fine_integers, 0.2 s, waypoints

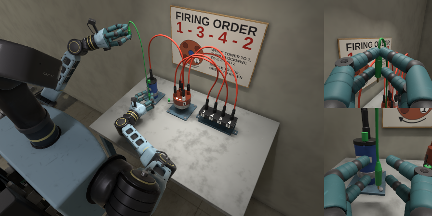R 556 135 86, 99 11 0, 11 -99 0, 24, tips 18 -20 131, 19 20 131, -19 20 131, -19 -20 131. L 552 194 425, 63 -75 21, -77 -64 2, 0, tips 19 9 130, 19 -4 131, -19 -11 131, -19 12 131. Base. Camera -8 -402 799, 54 44 -72, 57 -82 -7
55647,13516,8598,-21656,-1182,-21726,2397,1828,-2001,13124,1857,2016,13089,-1857,2031,13099,-1857,-2016,13090,55189,19404,42466,14895,-6742,18305,0,1898,877,13018,1857,-421,13073,-1857,-1147,13110,-1857,1244,13118,0,0,0

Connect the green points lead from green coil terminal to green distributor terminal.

55714,13538,8713,-21655,-1180,-21727,1426,1828,-1560,13124,1857,1521,13089,-1857,1536,13099,-1857,-1521,13090,55193,19393,42452,14894,-6739,18306,0,1899,673,12921,1857,-105,12886,-1857,-567,12873,-1857,669,12898,-8,4,0
